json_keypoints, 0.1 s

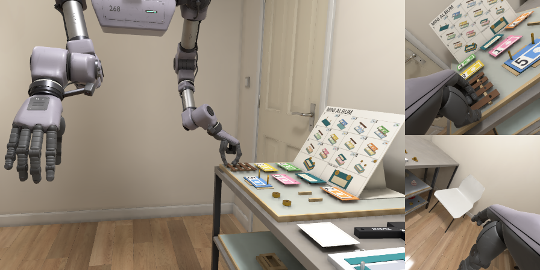R 606 -172 991, 0 0 -100, 100 0 0, 96, tips 15 -12 123, 26 105 124, 5 106 125, -16 106 122, -40 102 103. L 40 382 849, 0 4 -100, -1 -100 -4, 20, tips 15 -29 125, 22 -65 125, 5 -64 125, -11 -40 67, -27 -37 60. Base. Camera 1258 -31 1154, -96 23 -15, 23 97 3
{"right": {"points": [606.4, -172.0, 1111.3, 548.4, -172.0, 991.3, 664.4, -172.0, 991.3], "thumb": [15.0, -12.0, 123.1], "index": [25.9, 105.4, 124.4], "middle": [5.0, 106.3, 125.3], "ring": [-16.1, 106.2, 121.7], "little": [-39.7, 102.0, 103.2]}, "left": {"points": [39.7, 376.8, 968.9, 39.4, 361.9, 848.2, 40.0, 402.3, 849.9], "thumb": [14.8, -28.9, 124.6], "index": [22.0, -64.7, 125.2], "middle": [5.0, -64.0, 125.3], "ring": [-11.3, -39.9, 66.5], "little": [-27.0, -37.4, 59.9]}, "base": [0.0, 0.0, 0.000]}

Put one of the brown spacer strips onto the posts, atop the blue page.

{"right": {"points": [606.5, -172.1, 1111.5, 548.5, -172.1, 991.5, 664.5, -172.1, 991.5]}, "left": {"points": [40.1, 373.7, 960.9, 39.8, 358.6, 840.1, 40.4, 399.3, 841.9], "thumb": [14.9, -28.9, 124.8], "index": [22.4, -65.4, 125.2], "middle": [5.0, -63.3, 125.2], "little": [-27.0, -37.4, 60.0]}, "base": [0.1, -0.1, 0.000]}
